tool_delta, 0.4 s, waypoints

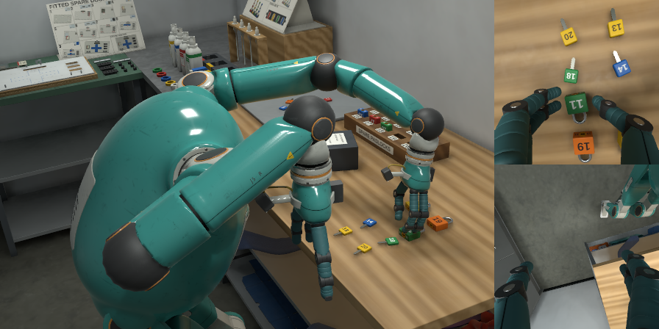R 60 565 781, 0 100 0, -15 0 99, 126, tips 0 -75 146, 12 74 147, -12 74 147. L 305 773 1203, -19 98 -10, -20 6 98, 45, tips 0 32 146, 12 -30 147, -12 -30 146. Base. Camera 818, -3 45 89, 100 8 0

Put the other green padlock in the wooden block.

R499499500 L495501523500500500490t500495500i500504500m500504500 B500500500
